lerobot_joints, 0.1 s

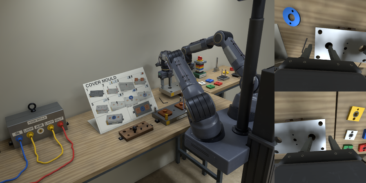R joints -1 53 -7 59 -16 68 2, 620 -257 80, 0 0 -100, 1 -100 0, 57. L joints -27 74 -6 37 -13 78 30, 619 -55 80, 0 0 -100, 1 -100 0, 57. Torso joints 526. Base. Camera -566 901 732, 78 -47 -41, -54 -84 -7
{"right_j1.pos": -0.7, "right_j2.pos": 52.6, "right_j3.pos": -6.8, "right_j4.pos": 58.9, "right_j5.pos": -15.7, "right_j6.pos": 68.3, "right_j7.pos": 1.9, "right_grip.pos": 52, "left_j1.pos": -27.3, "left_j2.pos": 73.7, "left_j3.pos": -5.5, "left_j4.pos": 36.9, "left_j5.pos": -13.0, "left_j6.pos": 78.5, "left_j7.pos": 29.5, "left_grip.pos": 52, "t1.pos": 526.1, "forward.pos": 0.0, "left.pos": 0.0, "turn_left.pos": 0.0}

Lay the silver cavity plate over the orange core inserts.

{"right_j1.pos": -0.8, "right_j2.pos": 52.6, "right_j3.pos": -6.8, "right_j4.pos": 59.0, "right_j5.pos": -15.7, "right_j6.pos": 68.3, "right_j7.pos": 2.0, "right_grip.pos": 52, "left_j1.pos": -27.2, "left_j2.pos": 73.5, "left_j3.pos": -5.6, "left_j4.pos": 37.3, "left_j5.pos": -13.0, "left_j6.pos": 78.3, "left_j7.pos": 29.4, "left_grip.pos": 52, "t1.pos": 526.1, "forward.pos": 0.0, "left.pos": 0.2, "turn_left.pos": 0.0}
